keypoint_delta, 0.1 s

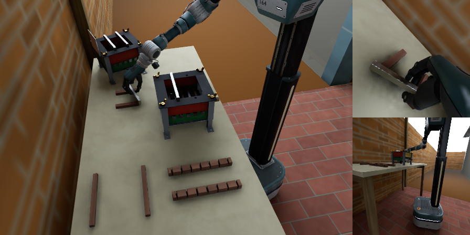R -249 757 1023, -9 99 -5, -89 -10 -44, 22, tips 15 28 125, 24 66 125, 6 65 125, -10 40 66, -22 39 59. Base. Camera 1594, -3 68 73, 100 4 0

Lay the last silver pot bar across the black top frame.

R500503500500500500500500500t500500500r500500499l500500500
